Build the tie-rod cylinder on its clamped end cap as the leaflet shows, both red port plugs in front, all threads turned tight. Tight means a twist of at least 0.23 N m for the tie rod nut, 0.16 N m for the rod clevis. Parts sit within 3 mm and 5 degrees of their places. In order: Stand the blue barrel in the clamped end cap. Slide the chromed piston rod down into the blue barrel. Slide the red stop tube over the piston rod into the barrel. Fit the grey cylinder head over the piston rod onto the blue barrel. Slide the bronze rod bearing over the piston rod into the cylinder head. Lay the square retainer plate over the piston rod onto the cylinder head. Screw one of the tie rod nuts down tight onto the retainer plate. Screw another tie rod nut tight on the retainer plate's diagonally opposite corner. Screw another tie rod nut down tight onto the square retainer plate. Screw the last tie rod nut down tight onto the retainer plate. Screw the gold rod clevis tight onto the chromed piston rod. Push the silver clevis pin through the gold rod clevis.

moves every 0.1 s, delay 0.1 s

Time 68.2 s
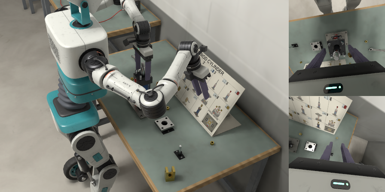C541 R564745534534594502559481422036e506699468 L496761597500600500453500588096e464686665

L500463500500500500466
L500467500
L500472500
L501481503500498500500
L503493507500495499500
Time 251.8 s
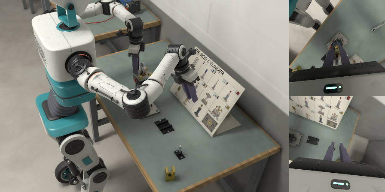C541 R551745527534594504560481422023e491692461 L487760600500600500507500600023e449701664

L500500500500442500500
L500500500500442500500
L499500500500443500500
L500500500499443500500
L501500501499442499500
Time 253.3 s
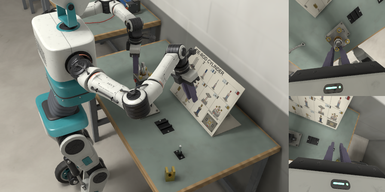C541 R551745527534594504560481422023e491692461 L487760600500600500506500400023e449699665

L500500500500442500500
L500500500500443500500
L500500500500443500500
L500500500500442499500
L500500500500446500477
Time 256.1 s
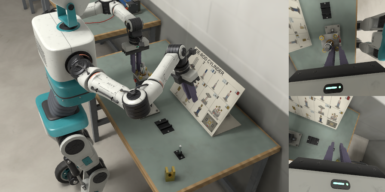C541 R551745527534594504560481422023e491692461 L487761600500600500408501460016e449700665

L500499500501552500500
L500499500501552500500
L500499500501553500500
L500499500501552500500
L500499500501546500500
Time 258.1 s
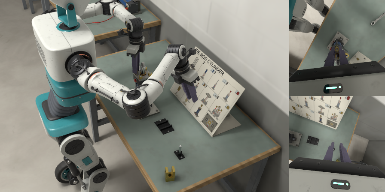C541 R551745527534594504560481422023e491692461 L487761600500600501533500594017e449701664

hold
hold
L500498500
hold
hold
L500498500500502500510
L500498500500502500506
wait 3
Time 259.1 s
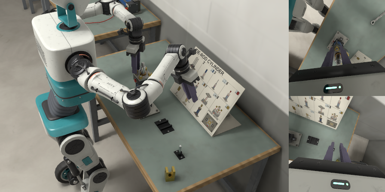C541 R551745527534594504560481422023e491692461 L487760600500600500535500594027e449701665

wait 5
L500501500
hold
hold
hold
R506503493499498500540 L500490500
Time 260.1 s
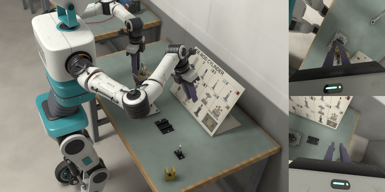C541 R551745527534594504560481422023e491692461 L487760600500600500535500594023e449701665

R513507484498496501540 L500479500
R518512473497493502540 L500470499
R521517465495490502540 L500466500e500476496
R521522459493487501540 L500468500e497471498
R517525456491485500525 L499475502500498500500e496477500
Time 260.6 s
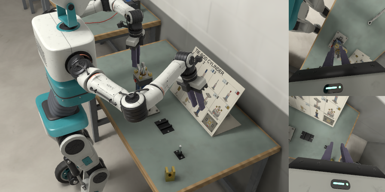C541 R559750517531595502568479429043e489695458 L487749600500600500535500594023e449694664

R511527455489483499500 L498482510500493499500
R504530456488482498500 L496488519501487498500
R494532458489481499500 L493492530500478495500
R484532461490481501500 L492495537499470491500
R474533467491480504500 L492497539497465490500
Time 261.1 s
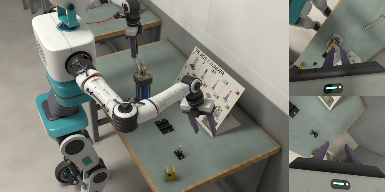C541 R563766493533594494586468460068e481701452 L485739608505600501515498599023e443686670

R468533473494480508500 L493499537496464490500
R462533479497481513500 L494500534495464490500
R457532484500482516500e481509493 L494501531495464490500
R454530489501484516500 L494501530494464491500
R456528493502486515500 L495501530492465492500
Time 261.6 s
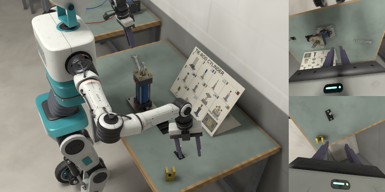C541 R545784478518598496598482497068e468707445 L481739628524597503451509587023e425687687

R463526495502489511500 L494501530491465493500
R473523498502493507500 L493501529491464494500
R485519499501496504500 L493501527491464496500e475502511
R495514500 L494502527490464497500
R499508500 L494502528491464497500
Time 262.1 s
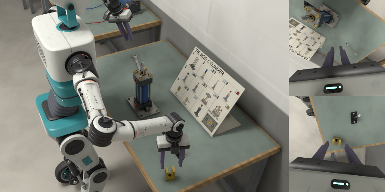C541 R527797476500600500599500515068e463708443 L477739643533594507410529534023e409690696

L492502529491464497500
L491502528491464498500
L492503528491464498500
R500500500 L492503528492464498500
L492503529492464499500e484500503
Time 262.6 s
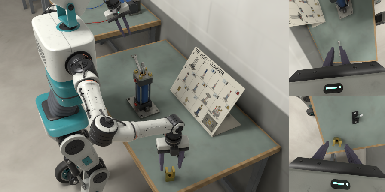C541 R527799476500600500599500515068e464708443 L473740659531594513413533464023e397693699

L492502530493464498500
L491502531494464497500
L490503532494464496500
L490503533494464495500
L490503536494464494500
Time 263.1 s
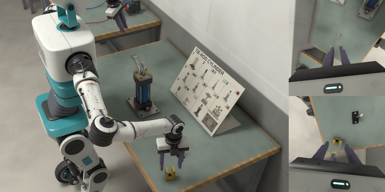C541 R527799476500600500599500515068e464708443 L468742676525595519458528414023e388694701

L490504538494465493500
L490504538495469493500
L491504536496474493500
L493503528497482495500
L495502519498489497500
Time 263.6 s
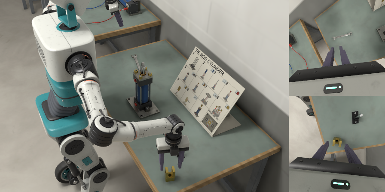C541 R527799476500600500599500515068e464708443 L462744696524594523519519404023e376698701

L498501509499495498500
hold
L500500500
hold
hold
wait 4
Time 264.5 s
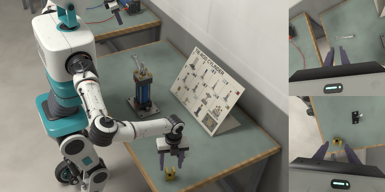C541 R527799476500600500599500515068e464708443 L461745701525594524530516406023e373699701

R501500501
hold
hold
hold
R500508500
R500516500
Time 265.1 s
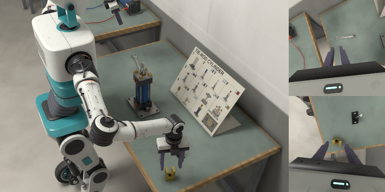C541 R527799476500600500599500515068e464708444 L461745701525594524530516406023e373699701

R500520500
R500521501
R500521500e515493504
R500520500
R500516500
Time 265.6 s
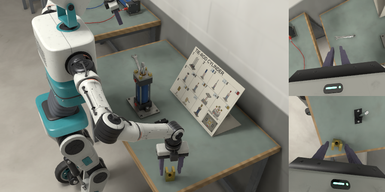C541 R527810476500600500599500515068e470706446 L461745701525594524530516406023e373699701

R500510500
R500505500
hold
hold
hold
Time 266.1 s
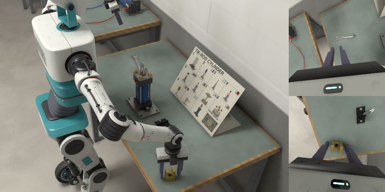C541 R527815476500600500599500515068e473705447 L461745701525594524530516406023e373699701

R500500500499499500460
R500500500499499500460
R500500501500500500460
R500500500
R500500500500500500460
R500500500500500500460
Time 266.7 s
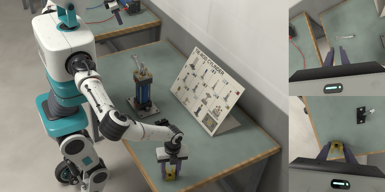C541 R527815477500600500599500516041e473705447 L461745701525594524530516406023e373699701

hold
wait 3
R500491500 L501502490498502500523
R500482501 L503504478496505499500
R499472507500496500500 L505507464492511496500
R497464514500490500500 L507509453488516494500
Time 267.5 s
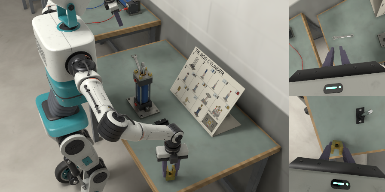C541 R527811477500600500599500515040e471705446 L462746696526594520526513404023e373699701

R494460525500485500500 L508509447485521491500
R492461533500482500500 L509509444483524488500
R491463538500479500500 L509508445483525485500
R490466540500476501500 L510507448483525483500
R489468542500474501500 L510505450484524481500
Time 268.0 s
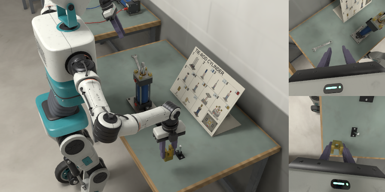C541 R524791491501600500590500543040e467705445 L467750668544588482487486402046e365702699

R489468543501472501500 L510504451485522478500
R489469544501471500500 L511503452486520476500
R489471544500470500500 L511502453486518474500e502508500
R490473541500470501500 L512501454487516474500
R490474539500471501500 L514501457489513474500
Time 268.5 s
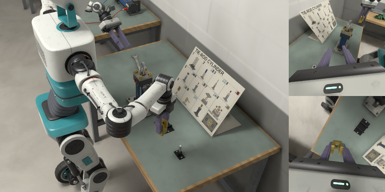C541 R518775514500600500555500583040e478703450 L473753641558556440442477422046e361706698

R489474541500470500500 L516502455490511475500
R489473544501468500500e531487526 L519502454490508475500
R489473545501467501500e531482530 L520502458492505479500
R489473545500467500500 L520501465494503485500
R489474545500468500500 L518501472497502491500
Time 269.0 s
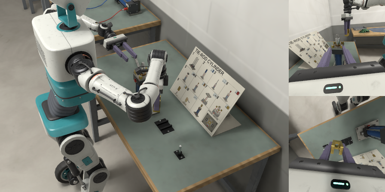C541 R512760537500600500499500600040e495696464 L482753616561516422422495438046e374724698

R489474546501468500500 L516502477
R488474546501469500500 L515502479
R488475546501470500500e519482546 L515502480
R489476546500472500500e515480547 L515502480
R489476547500474500500e512483548 L515502480
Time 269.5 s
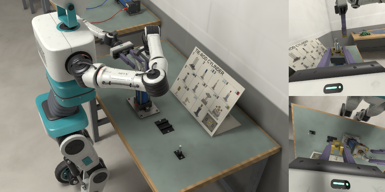C541 R505747562500600499442500581040e509687488 L492754603561509421421500439046e387735694

R488477547501476500500e508485548 L513502483
R488478547501478500500e504486548 L510502486
R489481544501481500500e501489545 L506501491
R489486540501485500500e499492540
R492493531501490500500e498495530
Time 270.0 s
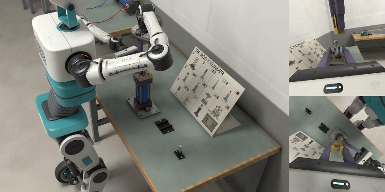C541 R498735587500600499413500548040e513679515 L498755595561509421421500439046e397738691

R495500521501494500500
R498507511501497500500
R499510503
R499507500 L500500500
R500502500
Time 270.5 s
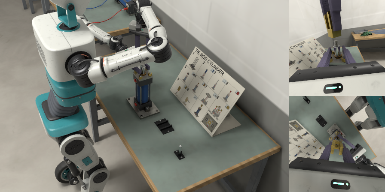C541 R496736597499600500408500538040e512679525 L498755595561509421421500439046e397737692

hold
hold
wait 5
R500502499500500499500 L500500500500500500460
R500505498 L500500500500500500460
R500507498 L500500500500500500460
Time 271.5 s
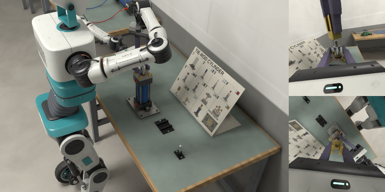C541 R496738597500600500408500538040e513679525 L498755595561509421421500439046e397737692

R500507499
R500507500 L500500500500500500472
R500507500
R500507500
R500506500
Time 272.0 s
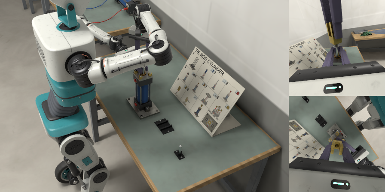C541 R496742597501600500408500538040e513682524 L498755595561509421421500439024e397737691

hold
R500500499
hold
hold
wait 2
R499500499499522500500
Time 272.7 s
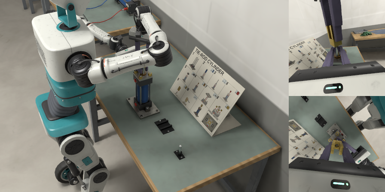C541 R496744597500600500408500539040e513683524 L498755595560509421421500439024e397737692

R499500500499544500500e498492500
R499500500499553500500
R499500499500553500500
R499500499500553500500e497490498
R499500500500553500500
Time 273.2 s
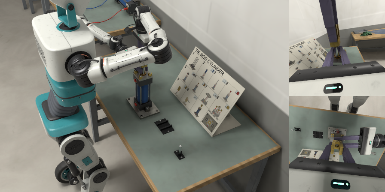C541 R496744597500600500466500594040e513679524 L498755594560509421420500439024e397737692

R499500500500553500500
R499500500500553500500e496488500
R499500500500554500500
R499500500500554500500
R500500500500553500500e495489500
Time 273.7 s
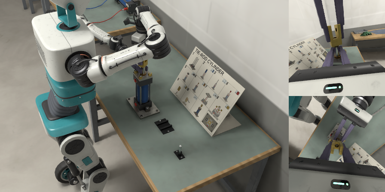C541 R496744597500600500562500579040e511674524 L498755595560509421420500439024e397737691

R500500500500553500500
R499500500500553500500
R499500500500553500500e493486500
R499500500500553500500
R500500500500553499500
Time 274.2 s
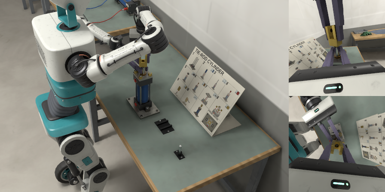C541 R496744597500600500599500490040e508667524 L498755595560509421420500439024e397737692

R500500499500553499500
R500500499500553499500
R500500499500553499500e490484503
R500500500500553499500
R500500499500554499500
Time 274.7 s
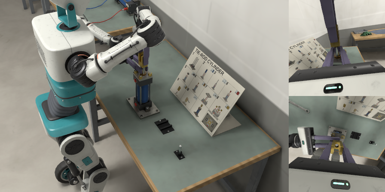C541 R496744597500600500545500411040e504661524 L498755595560509421420500439024e397737692

R500500499500554499500
R500500499499553499500e486483505
R500500499499553499500
R499500499499553499500
R500501499500549499518
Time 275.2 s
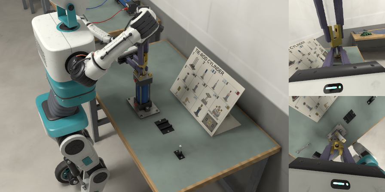C541 R496744597500600500448500415040e498653526 L498755595560509421420500439024e397737692

R500501499500531499500
hold
hold
hold
hold
R499500501499476500500
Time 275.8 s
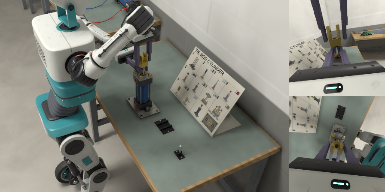C541 R496744597501600500420501440058e494649527 L498755595560509421420500439024e397737692

R499500501499452500500e512512497
R501500501500444501500
R500500500500444501500
R500501500500444500500
R500501500500444500500e510514497
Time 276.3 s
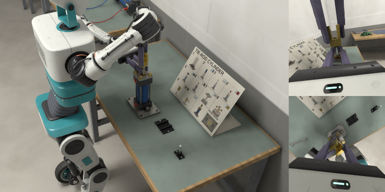C541 R496744597500600500486500401058e500655525 L498755595560509421421500439024e397737692

R500500500500444500500
R501500500500443500500
R501500500500443500500
R500500501500444500500e508512499
R499500501500444500500
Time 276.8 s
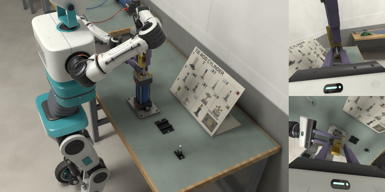C541 R496744597501600500580500440058e506664524 L498755595560509421421500439024e397737692

R500501500499444500500
R501501500499444500500
R500500500500444501500e505511499
R500500500500443501500
R500500500500443500500
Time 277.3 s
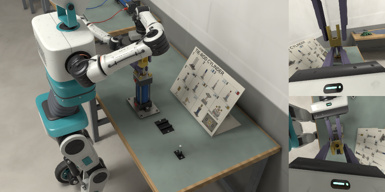C541 R496744597500600500591500541058e509671524 L498755595560509421421500439024e397737691

R500500500500444500500
R500500500499444500500e503509501
R500501500499444500500
R500500501499443500500
R501500501500443500500e503508501
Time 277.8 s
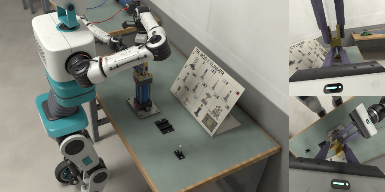C541 R496744597501600500507500600058e512677524 L498755595560509421421500439024e397737692

R500500500500448500460
R500500500500468500460
R500501500500488500460
R500501500500498500460
R500500500500501500490
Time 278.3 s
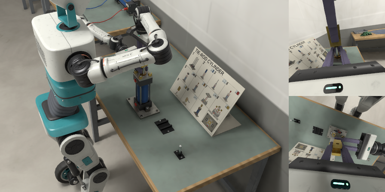C541 R496744597501600500439500579032e513680524 L498755595560509421421500439024e397737691

R500500500499501500490
R500500500499504500490
R500500500500524500500
R500500500500545500500
R500500500500554500500e496489500
